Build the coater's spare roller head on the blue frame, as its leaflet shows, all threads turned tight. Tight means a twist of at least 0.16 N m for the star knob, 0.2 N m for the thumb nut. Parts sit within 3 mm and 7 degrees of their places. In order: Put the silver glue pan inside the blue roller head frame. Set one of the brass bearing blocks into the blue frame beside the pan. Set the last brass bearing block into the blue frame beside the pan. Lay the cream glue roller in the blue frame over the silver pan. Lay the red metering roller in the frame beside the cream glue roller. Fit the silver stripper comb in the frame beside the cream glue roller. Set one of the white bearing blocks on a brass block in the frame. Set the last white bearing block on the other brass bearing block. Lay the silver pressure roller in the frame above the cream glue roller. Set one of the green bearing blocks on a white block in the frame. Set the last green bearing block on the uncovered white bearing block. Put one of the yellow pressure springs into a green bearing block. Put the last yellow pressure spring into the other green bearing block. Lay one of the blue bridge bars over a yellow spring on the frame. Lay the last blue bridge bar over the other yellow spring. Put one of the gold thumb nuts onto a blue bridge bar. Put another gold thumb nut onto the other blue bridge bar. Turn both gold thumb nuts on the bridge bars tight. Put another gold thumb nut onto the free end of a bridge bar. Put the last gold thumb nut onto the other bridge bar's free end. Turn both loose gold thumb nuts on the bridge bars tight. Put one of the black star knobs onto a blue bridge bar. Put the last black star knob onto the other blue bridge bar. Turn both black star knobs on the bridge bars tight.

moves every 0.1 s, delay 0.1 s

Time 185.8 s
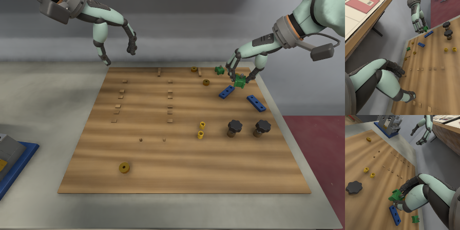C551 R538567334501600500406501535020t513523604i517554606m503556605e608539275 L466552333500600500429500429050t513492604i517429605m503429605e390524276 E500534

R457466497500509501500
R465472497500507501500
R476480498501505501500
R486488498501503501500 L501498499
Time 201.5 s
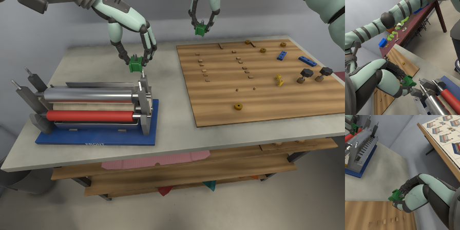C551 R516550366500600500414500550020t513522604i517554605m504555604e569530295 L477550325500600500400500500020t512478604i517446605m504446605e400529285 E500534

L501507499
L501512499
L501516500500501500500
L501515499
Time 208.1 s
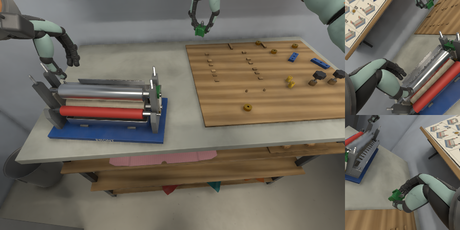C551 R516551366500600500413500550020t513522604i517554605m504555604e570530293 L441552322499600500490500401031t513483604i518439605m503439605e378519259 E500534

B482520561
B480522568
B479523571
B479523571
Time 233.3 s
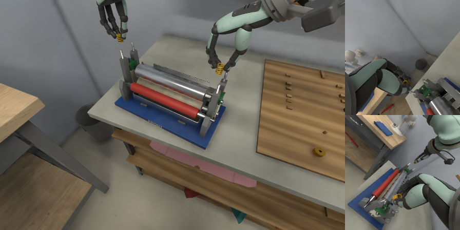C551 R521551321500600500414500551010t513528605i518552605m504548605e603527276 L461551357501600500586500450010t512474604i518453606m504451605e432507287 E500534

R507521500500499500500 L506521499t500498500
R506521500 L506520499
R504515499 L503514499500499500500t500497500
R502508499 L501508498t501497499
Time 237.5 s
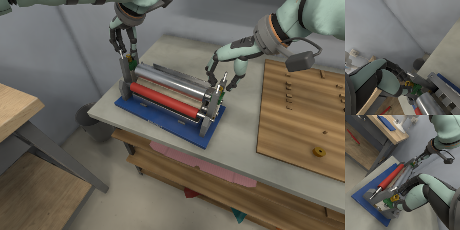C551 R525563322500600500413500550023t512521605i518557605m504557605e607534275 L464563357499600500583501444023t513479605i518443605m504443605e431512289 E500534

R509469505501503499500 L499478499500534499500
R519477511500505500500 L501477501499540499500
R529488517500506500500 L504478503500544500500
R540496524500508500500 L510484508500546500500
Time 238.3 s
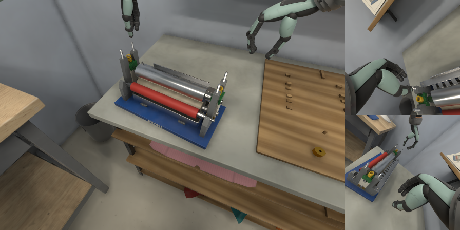C551 R550551337500600500424500565023t512521605i518557605m504557605e611531269 L471550363500600500480500402023t513479605i518443605m504443605e413522289 E500534

R551502530501511499500 L516504512500528499500
R544501525501509499500 L510502507501519499500
R535500519500508499500 L505500503501510500500
R523499513500506499500 L501499500500504500500
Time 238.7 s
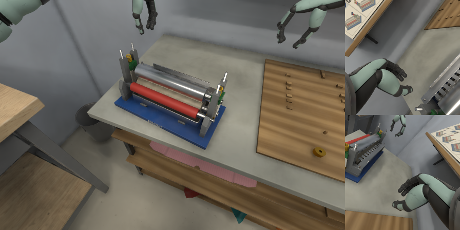C551 R572552350500600500435500576023t512521605i518557605m504557605e612533269 L478552369500600500440500420023t513479605i518443605m504443605e421529294 E500534

R512499507501503499500e496499504
R505499503 L499499498
hold
hold
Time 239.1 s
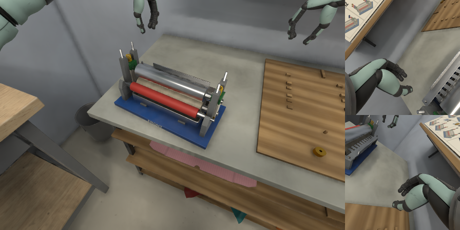C551 R579552354500600500439500579023t512521605i518557605m504557605e611532270 L478552370500600499438500422023t513479605i518443605m504443605e423529294 E500534

hold
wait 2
R498498499
hold
hold
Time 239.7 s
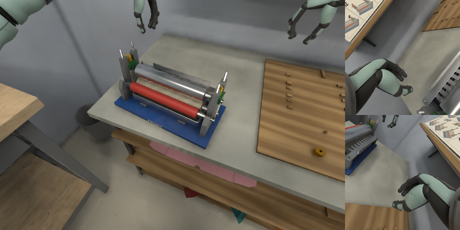C551 R579552354501600500439500579023t512521605i518557605m504557605e611532270 L479552370500600499438500422023t513479605i518443605m504443605e423529294 E500534

hold
B500499498
B501495491
B503490481
R502499499 B505484471
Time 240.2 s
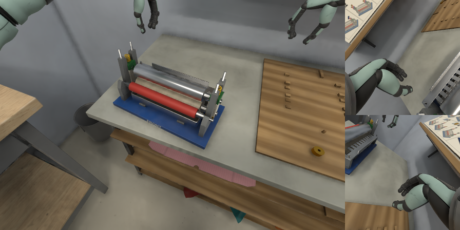C551 R579552354501600500439500579023t512521605i518557605m504557605e612532270 L479552370501600499438500422023t513479605i518443605m504443605e424529295 E500534

B506479461
B507475452
B508471445
B508466438
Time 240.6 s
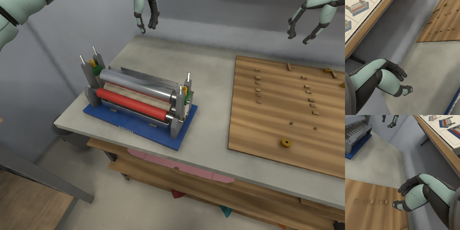C551 R579552354501600500439500579023t512521605i518557605m504557605e611532270 L479552370501600499438500422023t513479605i518443605m504443605e423529294 E500534

B508463432
B509461428
B510460424
B510458422
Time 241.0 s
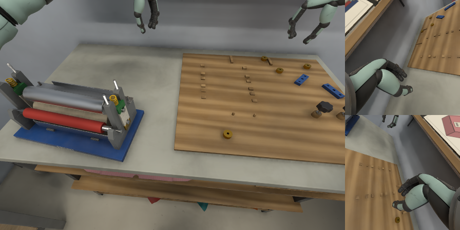C551 R579552354501600500439500579023t512521605i518557605m504557605e611532269 L479552369500600499438500422023t513479605i518443605m504443605e423529294 E500534

B510458422
B510458423
B509459424
B509461427
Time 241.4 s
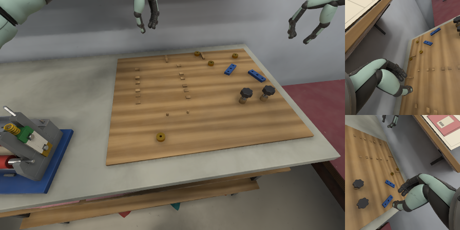C551 R579552354501600500439500579023t512521605i518557605m504557605e611532269 L479552369500600499438500422023t513479605i518443605m504443605e423529294 E500534

B509464432
B508467438
B507471445
B506475453
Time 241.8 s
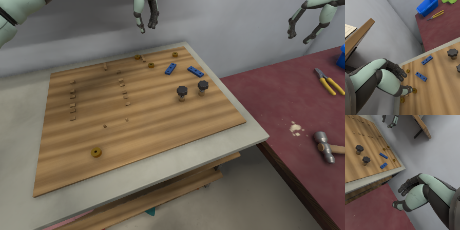C551 R579552354500600500439500579023t512521605i518557605m504557605e610532269 L478552369500600499438499422023t513479605i518443605m504443605e422529294 E500534

B505479462
B504484471
B503490481
B502496491
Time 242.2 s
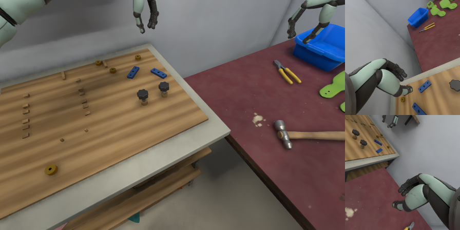C551 R578552354500600500439500579023t512521605i518557605m504557605e610532270 L478552369500600499438500422023t513479605i518443605m504443605e421529294 E500534

hold
hold
hold
hold
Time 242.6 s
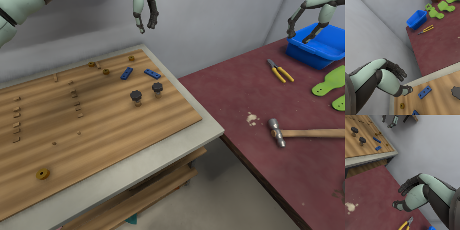C551 R579552354501600500439500579023t512521605i518557605m504557605e611532270 L478552370501600499438500422023t513479605i518443605m504443605e423529294 E500534

hold
hold
hold
L497504501
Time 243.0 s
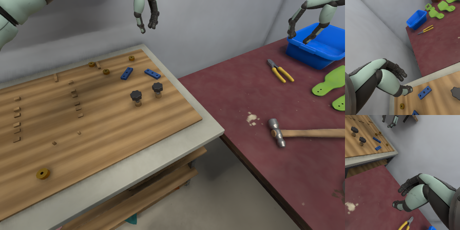C551 R579552355501600500439500579023t512521605i518557605m504557605e610532270 L479552370500600499438500422023t513479605i518443605m504443605e423529294 E500534

L497512504t500505499i500494500m500494500
L497525509t500507499i500493500m500492500
L496536514
L494547516t500504500
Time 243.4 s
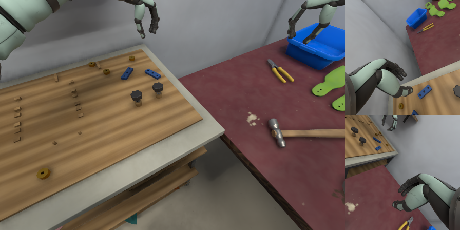C551 R579552355501600500439500579023t512521605i518557605m504557605e611532270 L478558372500600499438500422030t513482604i518439605m504439605e424533296 E500534

L494554514501500500500
L495552510
L497545505
L499531500
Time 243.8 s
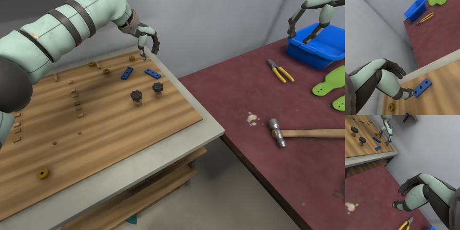C551 R579552354501600500439500579023t512521605i518557605m504557605e611532270 L476581379500600499438500422038t512486604i518436605m504435605e426545297 E500534

L499518498
L499507498
hold
hold
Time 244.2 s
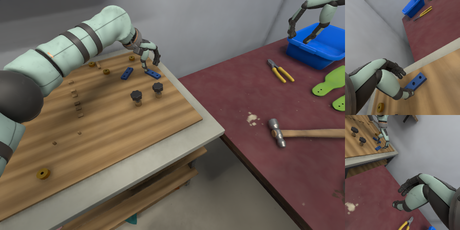C551 R579552354501600500439500579023t512521605i518557605m504557605e611532270 L476591380500600500438500422038t512486604i518436605m504435605e426551297 E500534

hold
hold
L499498497
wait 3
L501500496
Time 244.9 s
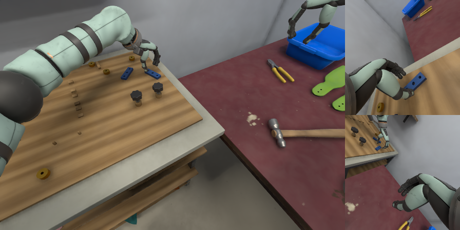C551 R579552354501600500439500579023t512521605i518557605m504557605e611532270 L476591380500600500438500422038t512486604i518436605m504435605e426551297 E500534

L502503494
L501508495e501502500
L500511497
L499510498
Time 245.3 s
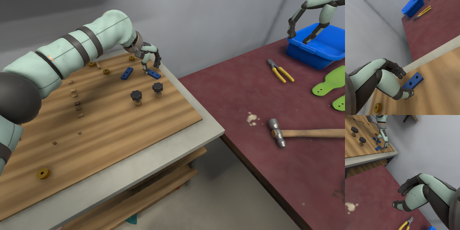C551 R579552354501600500439500579023t512521605i518557605m504557605e611532270 L477594378500600500438500422038t512486604i518436605m504435605e425551297 E500534

L499508498
hold
hold
hold
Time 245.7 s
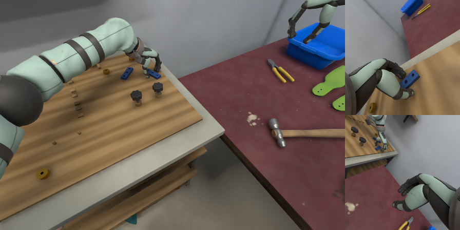C551 R579552354501600500439500579023t512521605i518557605m504557605e611532270 L477598378500600500438500422038t512486604i518436605m504435605e425553297 E500534

L499499498t500494500i500504500m500505500
hold
Lt500494500i500505500m500505500
Lt500495500i500504500m500505500
Lt500495500i500504500m500505500
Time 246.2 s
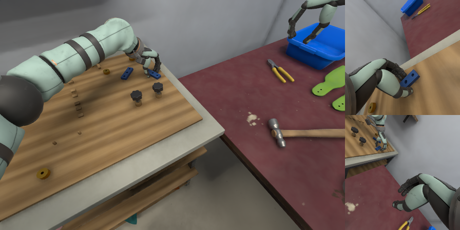C551 R579552355501600500439500579023t512521605i518557605m504557605e611532270 L477598379500600500438500422028t512481605i518440605m504440605e425553297 E500534

Li500504500m500505500
Lt500495500i500504500m500505500
Lt500495500i500504500m500505500
Lt500495500i500504500m500503500
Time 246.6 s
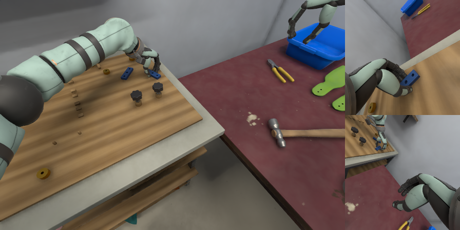C551 R579552355501600500439500579023t512521605i518557605m504557605e611532270 L477597379500600500438500422021t512478605i518445605m504446606e425553297 E500534

Lt500499499m500500499
Lt501491498i499504499m500503499
Lt502483495i499508497m500506498
L499499498t502477492i499511496m500508497
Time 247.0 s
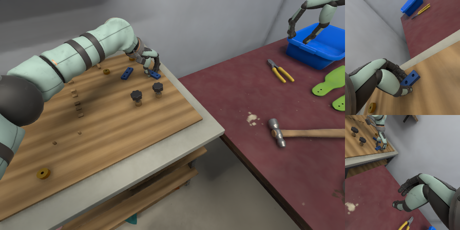C551 R579552355501600500439500579023t512521605i518557605m504557605e611532270 L477598379500600500438500422019t512478605i518447605m504447605e425553297 E500534

hold
Li499512496m500508497
Lt502479493
R499497498 L499497498500499500500
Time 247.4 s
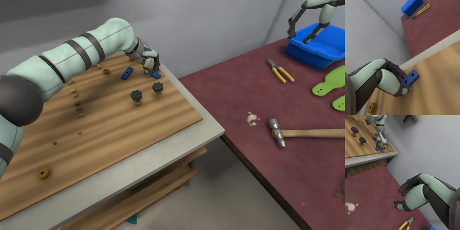C551 R579552355501600500439500579023t512521605i518557605m504557605e611532270 L477598378500600500438500422017t513476604i517447605m503447605e425553297 E500534

R499495497 L499495498
R499496493 L498490495501495500500
R498498485 L495484491501488500500
R498499481 L492478486500480500500
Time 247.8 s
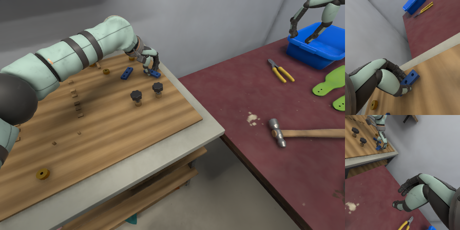C551 R579551352501600500439500579023t512521605i518557605m504557605e611531268 L476595377500600500443500418017t513476604i517447605m503447606e423552296 E500534

R499500484500500501500 L489471481500472500500
R499500490 L487465477500464500500
L485462475499459499500
L484459474499456499500
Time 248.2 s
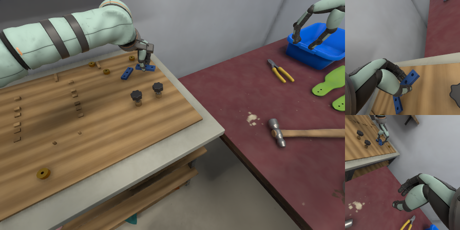C551 R579552347500600501439499579023t512521605i518557605m504557605e615531264 L471583369500600501486500401017t513476604i517447605m503447606e414540294 E500534

L483458473499455500500t501479493
L483458473499455501500e517458493
Re499501503 L484459474499456501500e523458492
L486461476499460501500
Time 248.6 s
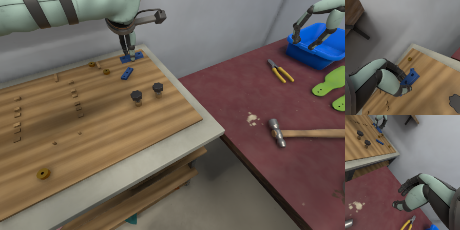C551 R579552348500600500439500579023t512521605i518557605m504557605e615532264 L464566358501600500551500414017t513476604i517447605m503447606e416522290 E500534

L488467479499466501500
L491474484499474501500
L494483489499483500500
L496490493499491500500
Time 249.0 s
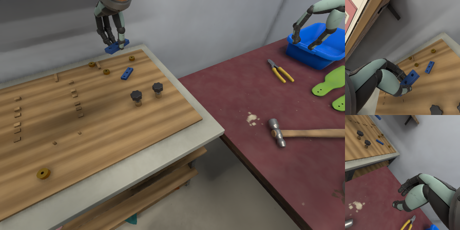C551 R579552348500600500439500579023t512521605i518557605m504557605e615531264 L460553351500600500584500446017t512476604i517447605m503447606e424508286 E500534

hold
L499497498t500480493
hold
hold
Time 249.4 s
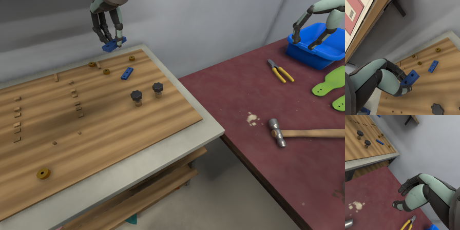C551 R579552348500600500439500579023t512521605i518557605m504557605e615531264 L459552350500600500587500450017t512476604i517447605m503447606e425506285 E500534

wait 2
L499499499
hold
R500498498 L499499499
hold
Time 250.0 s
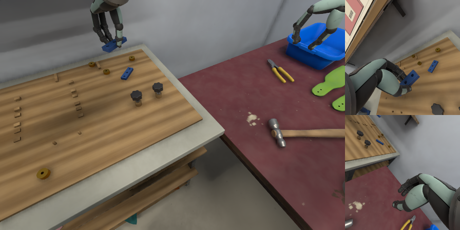C551 R579552348500600500439500579023t512521605i518557605m504557605e615531264 L459552350500600499587500450017t511476604i517447605m503447606e425506285 E500534

hold
hold
B500502506
B499506518
B498510531
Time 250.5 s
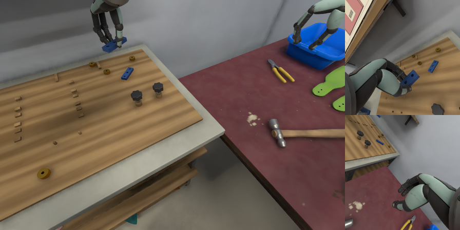C551 R579552347500600500439499579023t512521605i518557605m504557605e615531264 L459552350499600499587500450017t511476604i517447605m503447606e425506285 E500534

B497513542
B496516552
B496519560
R499498498 B495521567
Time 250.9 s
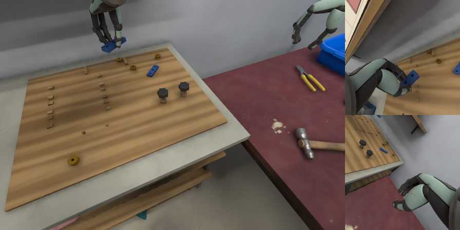C551 R578552347500600500439500579023t512521605i518557605m504557605e615531264 L458552350500600499587500450017t511476604i517447605m503447606e425506285 E500534

B495523572
B495524575
B495523574
B494523572
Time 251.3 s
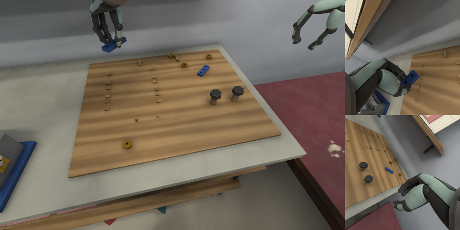C551 R579552347500600500439500579023t512521605i518557605m504557605e615531263 L459552350500600499587500450017t511476604i517447605m503447606e425506285 E500534

B495522568
B495519561
B496516553
B497513543
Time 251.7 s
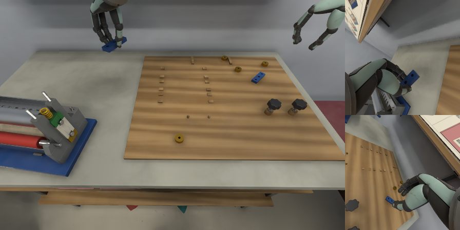C551 R579552347500600500439500579023t512521605i518557605m504557605e616531263 L459552350500600499587500450017t511476604i517447605m503447606e426506285 E500534

B498510532
B499506519
hold
hold
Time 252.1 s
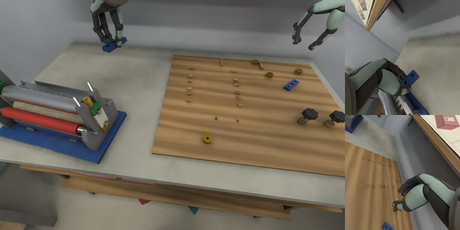C551 R579552347500600500439500579023t512521605i518557605m504557605e616531264 L459552350500600499587500450017t511476604i517447605m503447606e426506285 E500534

R502499499
hold
hold
R498498499t500501500
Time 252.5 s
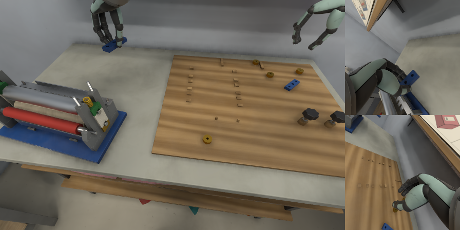C551 R579552347500600500439500579023t512521605i518557605m504557605e615531264 L459552350499600499587500450017t511476604i517447605m503447606e425506285 E500534

R502502500t500495500i500506501m500505500
R507508502t500493500i500508501m500507500
R515517507i500507500m500507500
R522525511
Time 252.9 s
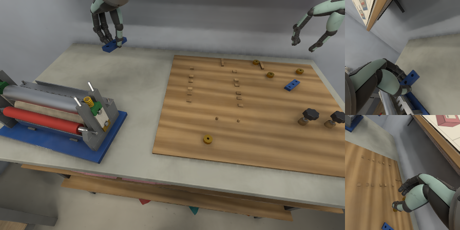C551 R581554348500600500439500579030t512518605i518561606m504561605e616532264 L459552350500600499587500450017t511476604i517447605m503447606e426506285 E500534

R528533514
R533539516
R533542517 Lm500509496
R530541515
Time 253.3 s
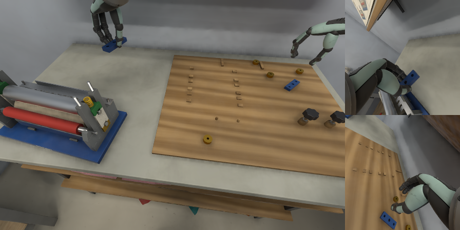C551 R593569355499600500439500579038t512515605i518565605m504565605e615539266 L459552350500600499587500450017t511476604i517447605m503447606e425506285 E500534

R523539511500501499500
R516535507
R509524503
R503513501
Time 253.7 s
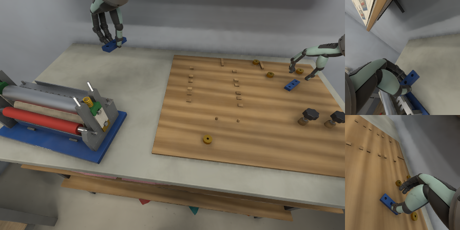C551 R604587360499600499439500580038t512515605i518565605m504565605e612548271 L459552350500600499587500450016t511476604i517447605m502447606e425506285 E500534

R499504499
hold
hold
hold
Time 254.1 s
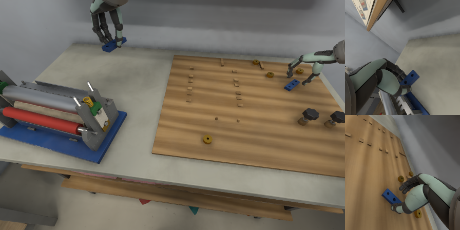C551 R605591361500600500439500580038t512515605i518565605m504565605e612550271 L459552350500600499587500450016t511476604i517447605m502447606e425506285 E500534

hold
hold
hold
R498497499
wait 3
R500501499
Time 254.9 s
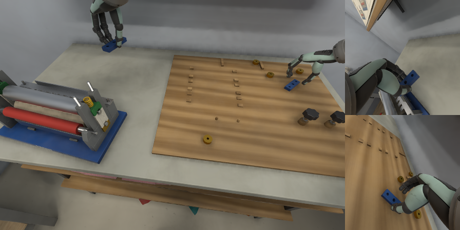C551 R605591361500600500440500580038t512515605i518565605m504565605e612550272 L459552350500600499587500450016t511476604i517447605m502447606e425506285 E500534

R501504501
R501508501
R499511499
R499510498
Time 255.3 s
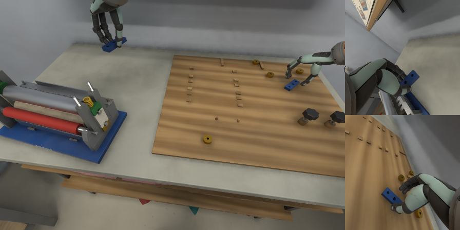C551 R605594362500600500439500580038t512515605i518565605m504565605e611552273 L459552350500600499587500450016t511476604i517447605m502447606e425506285 E500534

R499507498
R499503498
hold
hold
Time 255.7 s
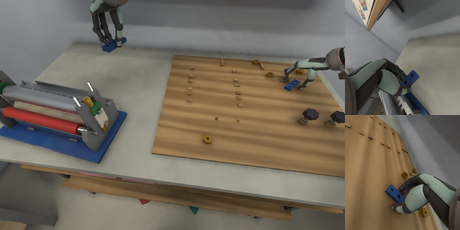C551 R605598362500600500440500580038t512515605i518565605m504565605e611554272 L459552350500600499587500450016t511476604i517447605m502447606e425506285 E500534

Rt500508500i500495500m500495500
hold
Ri500495500m500495500
Rt500507499i500495500m500495500
Rt500506499i500495500m500495500
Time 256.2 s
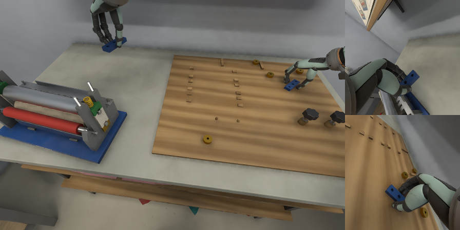C551 R606598362500600500440500580027t512520605i518560605m504560605e611554273 L459552350500600499587500450016t511476604i517447605m502447606e425506285 E500534

Ri500495500m500495500
Rt500504500i500495500m500494500
Rt501500500i500499500m500499500
Rt501508498i499495499m500498499 Lt501481494i501513495m501509496
